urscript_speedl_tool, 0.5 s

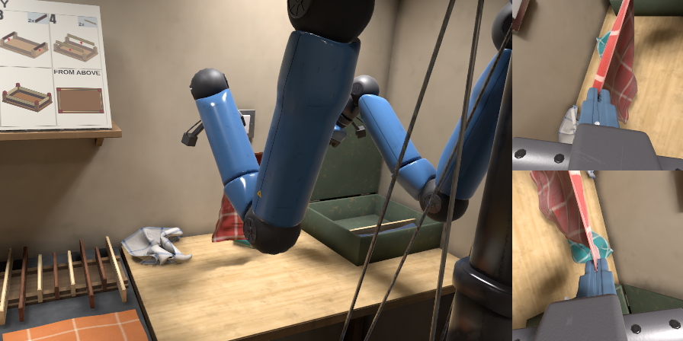R 143 249 1134, -55 78 28, -30 -50 81, 2. L -42 233 1033, 22 73 65, 51 49 -71, 3. Base. Camera 549, 1 26 97, 100 -5 0

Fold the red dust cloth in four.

speedl(in_tool([0.001, 0.004, -0.005, -0.02, -0.06, -0.03]), a=5) # right
rq_move(255) # right
speedl(in_tool([-0.003, 0.003, 0.005, 0.04, -0.05, 0.03]), a=5) # left
rq_move(248) # left
set_base([0.000, 0.000, 0.000])
